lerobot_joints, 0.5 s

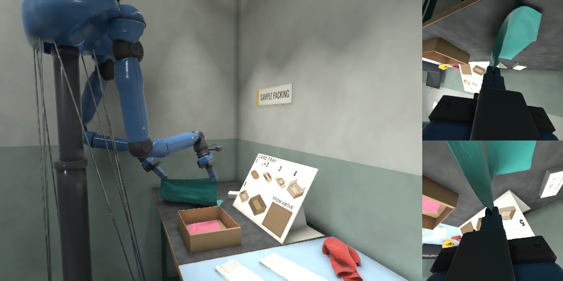R joints -16 0 99 -22 -88 -117, 484 -186 152, 27 -31 -91, 75 66 0, 2. L joints -33 -34 115 20 -35 154, 302 19 148, 49 -56 -67, 75 67 0, 3. Torso joints 842. Base. Camera -178 -1208 462, 53 84 -10, 85 -53 -1
{"right_j1.pos": -15.9, "right_j2.pos": 0.2, "right_j3.pos": 98.6, "right_j4.pos": -21.6, "right_j5.pos": -88.1, "right_j6.pos": -116.9, "right_grip.pos": 2, "left_j1.pos": -33.2, "left_j2.pos": -34.4, "left_j3.pos": 115.0, "left_j4.pos": 19.7, "left_j5.pos": -35.2, "left_j6.pos": 153.6, "left_grip.pos": 3, "t1.pos": 842.0, "forward.pos": 0.0, "left.pos": 0.0, "turn_left.pos": 0.0}

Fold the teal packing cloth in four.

{"right_j1.pos": -16.1, "right_j2.pos": 0.4, "right_j3.pos": 95.6, "right_j4.pos": -21.7, "right_j5.pos": -85.5, "right_j6.pos": -115.8, "right_grip.pos": 3, "left_j1.pos": -32.3, "left_j2.pos": -33.5, "left_j3.pos": 111.8, "left_j4.pos": 22.0, "left_j5.pos": -33.4, "left_j6.pos": 150.6, "left_grip.pos": 3, "t1.pos": 842.0, "forward.pos": 0.0, "left.pos": 0.0, "turn_left.pos": 0.0}
